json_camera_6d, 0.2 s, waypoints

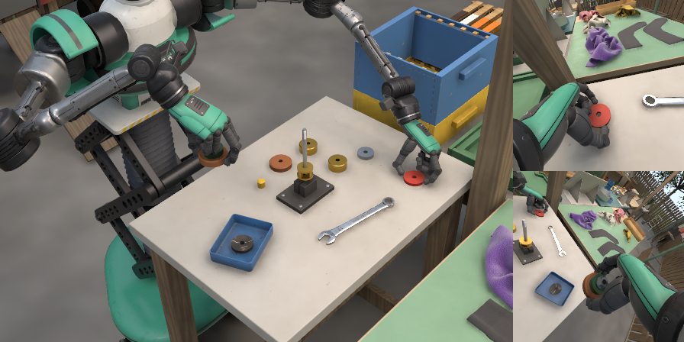R -82 -33 1330, 6 76 65, 94 18 -29, 50, tips 15 13 125, 24 78 125, 6 78 126, -10 43 56, -22 42 51. L 380 19 1684, -20 93 31, -82 -34 47, 33, tips 17 -13 114, 16 -78 115, 7 -44 73, -10 -40 64, -21 -39 58. Base. Camera 1941, -6 -76 -64
{"right": {"position": [-0.082, -0.033, 1.330], "rotation": [0.339, -0.623, 0.705, 0.939, 0.178, -0.294], "gripper": 0.050, "thumb": [0.015, 0.013, 0.125], "index": [0.024, 0.078, 0.125], "middle": [0.006, 0.078, 0.126], "ring": [-0.010, 0.043, 0.056], "little": [-0.022, 0.042, 0.051]}, "left": {"position": [0.380, 0.019, 1.684], "rotation": [-0.542, 0.155, -0.826, -0.815, -0.336, 0.471], "gripper": 0.033, "thumb": [0.017, -0.013, 0.114], "index": [0.016, -0.078, 0.115], "middle": [0.007, -0.044, 0.073], "ring": [-0.010, -0.040, 0.064], "little": [-0.021, -0.039, 0.058]}, "base": [0.000, 0.000, 0.000]}

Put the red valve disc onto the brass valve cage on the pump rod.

{"right": {"position": [-0.080, -0.032, 1.330], "rotation": [0.339, -0.624, 0.704, 0.939, 0.180, -0.293], "gripper": 0.035, "thumb": [0.016, 0.032, 0.122], "index": [0.023, 0.069, 0.124], "middle": [0.006, 0.067, 0.123], "ring": [-0.010, 0.044, 0.055], "little": [-0.022, 0.042, 0.051]}, "left": {"position": [0.381, 0.024, 1.688], "rotation": [-0.542, 0.159, -0.825, -0.815, -0.337, 0.471], "gripper": 0.026, "thumb": [0.015, -0.017, 0.114], "index": [0.015, -0.076, 0.113], "middle": [0.007, -0.044, 0.070], "ring": [-0.010, -0.040, 0.061], "little": [-0.020, -0.039, 0.056]}, "base": [0.000, 0.000, 0.000]}
